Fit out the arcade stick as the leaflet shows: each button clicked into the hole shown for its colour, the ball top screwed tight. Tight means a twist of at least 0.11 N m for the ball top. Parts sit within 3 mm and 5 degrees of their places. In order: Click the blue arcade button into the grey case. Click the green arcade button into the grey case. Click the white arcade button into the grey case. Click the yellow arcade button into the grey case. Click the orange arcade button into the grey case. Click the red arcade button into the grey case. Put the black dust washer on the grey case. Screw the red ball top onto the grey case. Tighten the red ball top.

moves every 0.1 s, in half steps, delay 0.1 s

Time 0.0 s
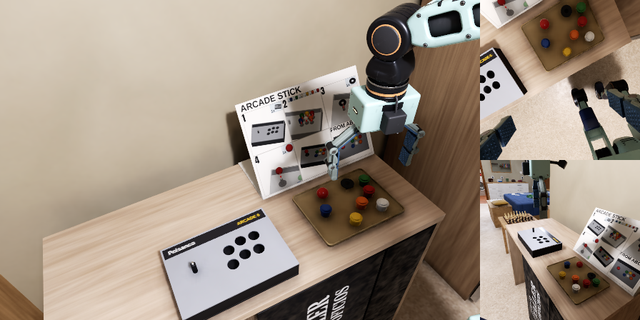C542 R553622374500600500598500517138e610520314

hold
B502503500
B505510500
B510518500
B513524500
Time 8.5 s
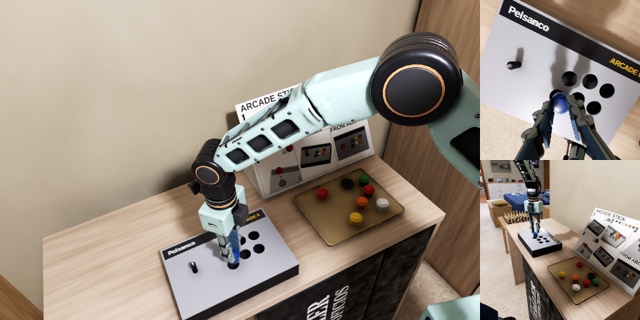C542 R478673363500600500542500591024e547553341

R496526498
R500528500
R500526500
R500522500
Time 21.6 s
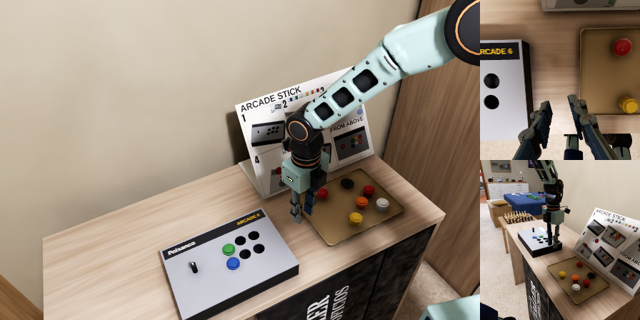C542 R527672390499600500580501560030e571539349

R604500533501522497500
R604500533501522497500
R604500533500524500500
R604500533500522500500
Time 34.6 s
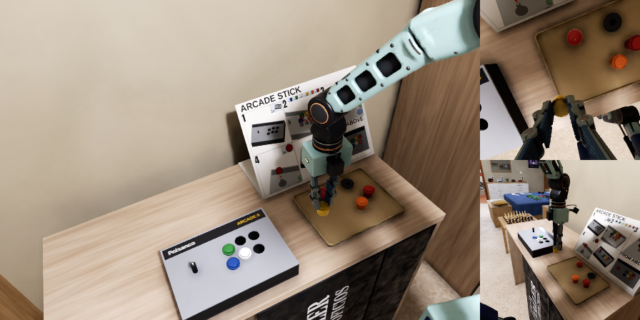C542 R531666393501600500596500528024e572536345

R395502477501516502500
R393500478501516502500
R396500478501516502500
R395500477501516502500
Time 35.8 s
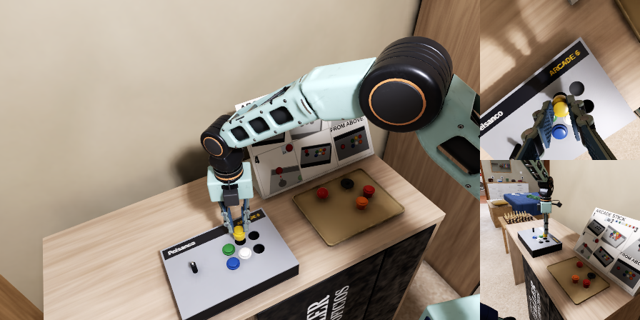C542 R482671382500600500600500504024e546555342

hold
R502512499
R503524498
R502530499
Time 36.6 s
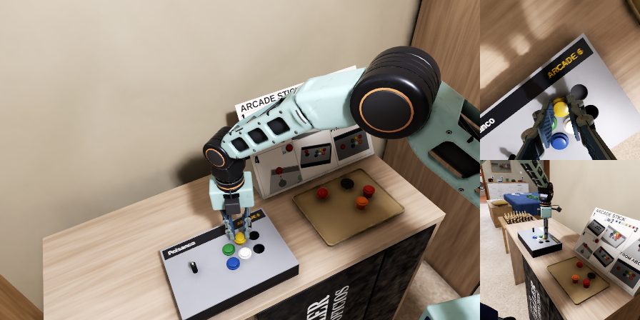C542 R482679381500600500600500503024e544559344

R500518500
R500516500
R500520500
hold
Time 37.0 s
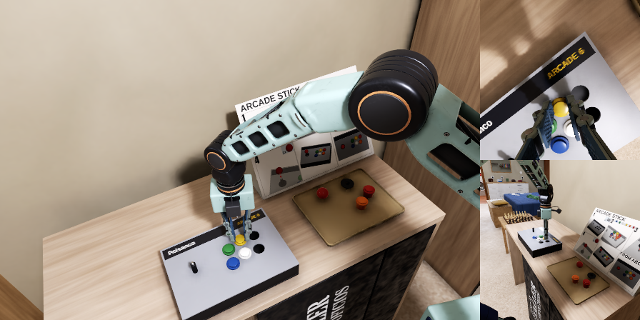C542 R482680381500600500600500503024e543560344

hold
R500508500
R500498500
R500496500
hold
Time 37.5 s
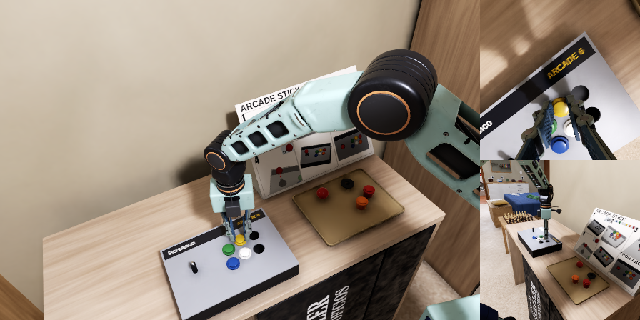C542 R482680381500600500600500503024e544559344

hold
R500496500500500500510
R500496500500500500506
hold
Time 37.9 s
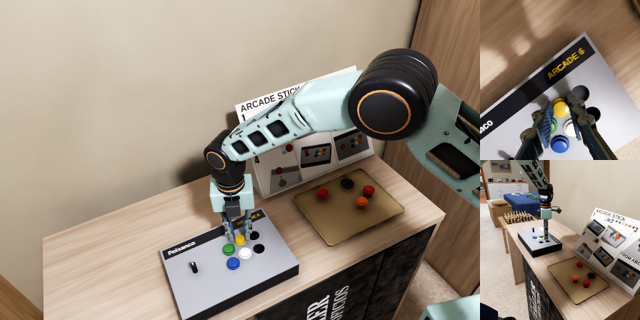C542 R482679381500600500600500503033e544559344

hold
R503490501
R506470501
R518460505
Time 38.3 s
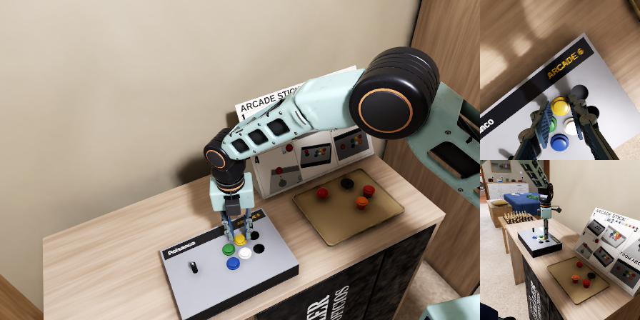C542 R483676382500600500600500503030e545557343

R535468513500498500500
R558484521500494500500
R580494528500492500500
R593498531500490500500
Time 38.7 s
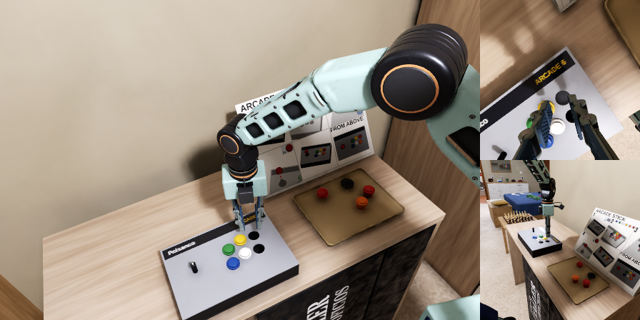C542 R495672386500600500600500507030e553550344

R599498532499490498500
R599500532499490498500
R599500532500490500500
R599500532500490500500
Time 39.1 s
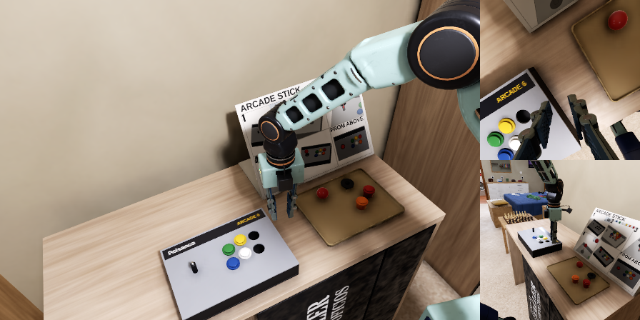C542 R516672393499600500599501515030e564543348

R599500532499490498500
R597500533499490498500
R597500533501490497500
R599500532501490497500
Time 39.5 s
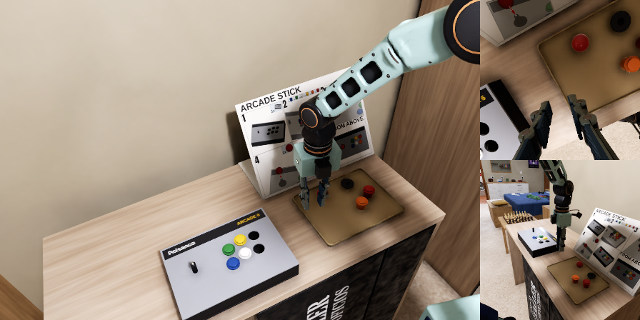C542 R538672400500600500597500522030e575539352

R596500532500490500500
R596500532500490500500
R599500532499490498500
R585508529499492498500
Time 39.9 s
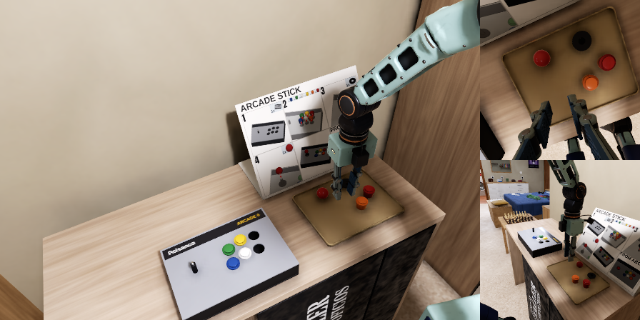C542 R559672407500600500595500530030e586537355

R570520525500494500500
R547530516500496500500
R526536506
R509532503
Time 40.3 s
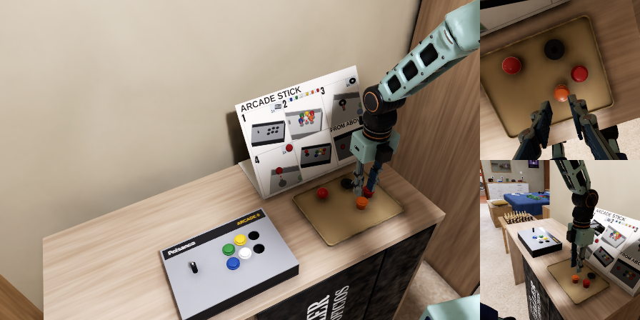C542 R570676411499600499594501533030e591538359

hold
R500502500
hold
hold
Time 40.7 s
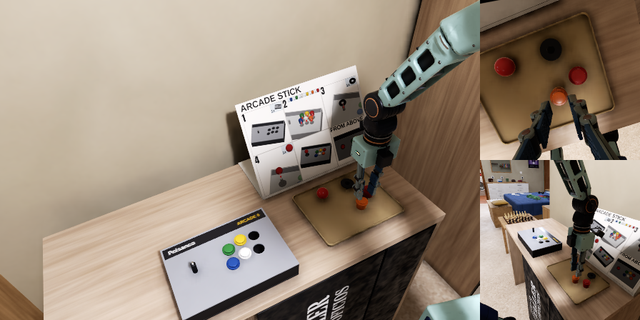C542 R570680411500600500594500533030e591541361

R500516500
R500530500
R497536499
R497532499
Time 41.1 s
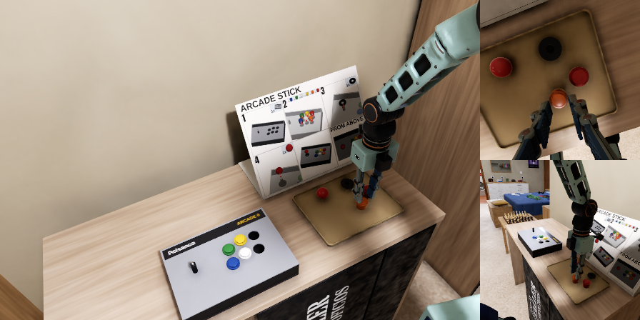C542 R570685411500600500594500533030e589543364

R500518500
R500506500
R500504500502500499490
R500504500500498500490
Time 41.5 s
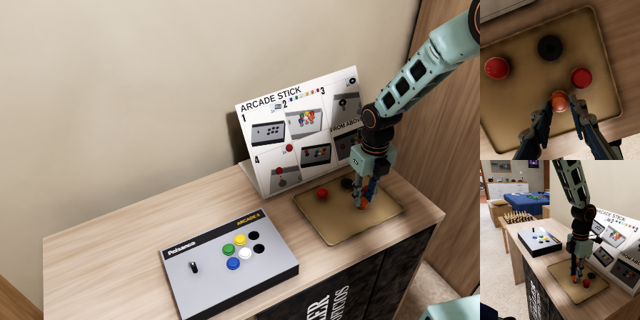C542 R570687411500600500594500533029e588544365

R500504500500500500490
R500504500500500500490
hold
hold
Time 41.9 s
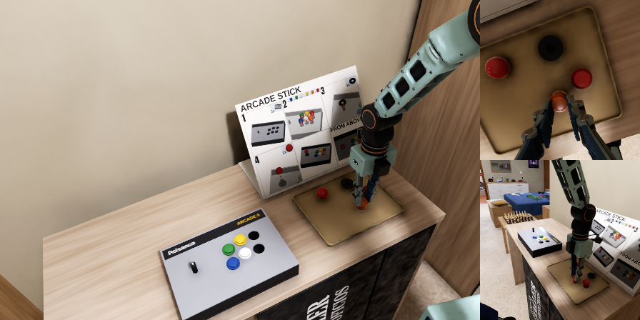C542 R570687411500600500594500534024e589544365

hold
hold
R500480500
R497452499
R486424493
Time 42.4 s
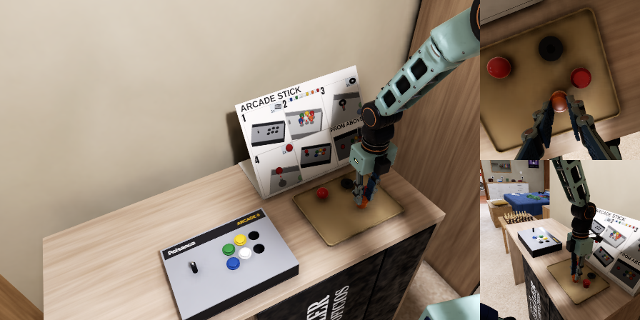C542 R570682411500600500594500534024e590542362

R473414485500498500500
R449428474499486498500
R427452463497472499500
R412478458497466499500
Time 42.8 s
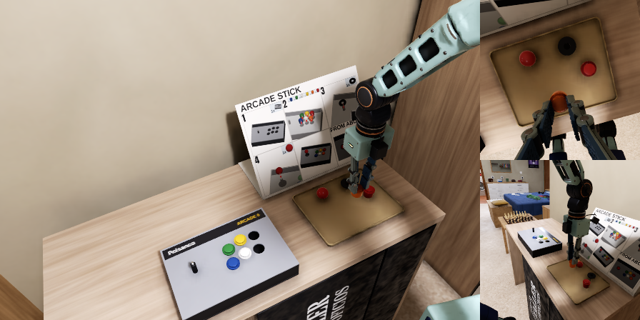C542 R559667406500600500590500543024e589534352

R404492454500466500500
R402500451500468500500
R400500449501468502500
R402500451499468503500
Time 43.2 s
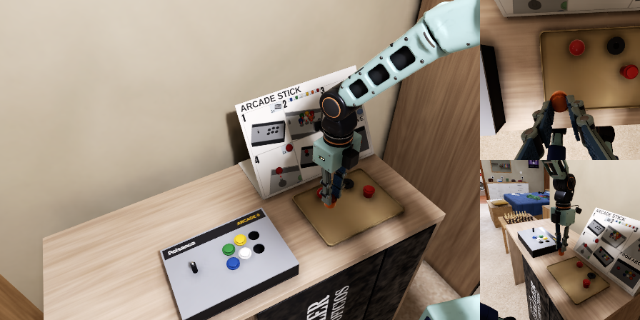C542 R538666395501600500576499564024e581535348

R402500451498468501500
R399500450500468500500
R399500450501468502500
R402500451499468503500
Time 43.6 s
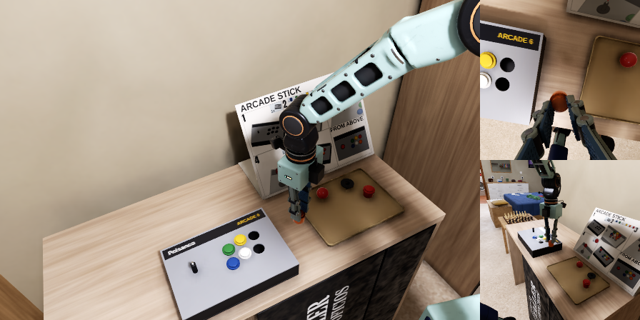C542 R516666384500600500559499581024e571538347

R404502451498470501500
R413504457500472500500
R428510464501476502500
R455520477499484503500
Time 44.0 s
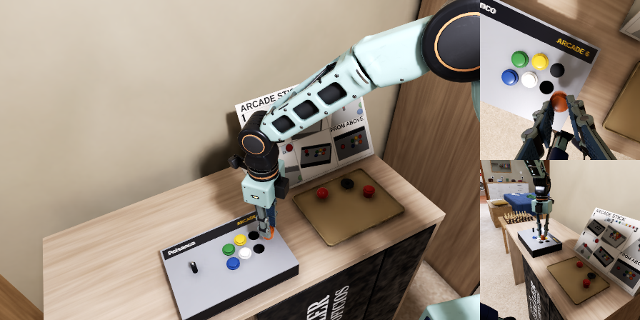C542 R497667374501600500541500591024e561544346

R479528490
R493520497
R499508498
hold
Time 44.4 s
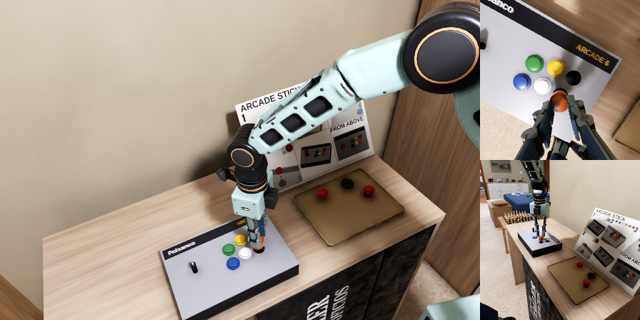C542 R495671373500600500538500593024e559546347

hold
R501510502
R502522503
R501528502
